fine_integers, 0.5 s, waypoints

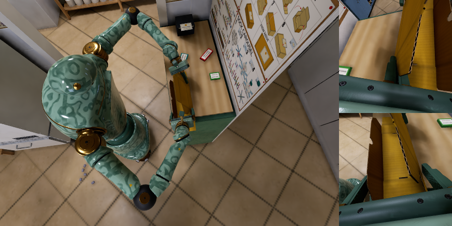R 519 -84 46, 12 80 -58, 98 1 21, 110. L 570 108 51, 32 -73 -60, -88 1 -48, 2. Base. Camera 469 -402 911, -2 35 -93, 99 -12 -7
51851,-8351,4603,-16123,-18028,-10371,11000,56971,10751,5050,16323,-20544,12712,181,0,0,0

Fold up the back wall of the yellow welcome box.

53509,-7765,3404,-16468,-16860,-8707,10409,58396,10681,5219,17142,-18188,8662,476,-3,-21,2
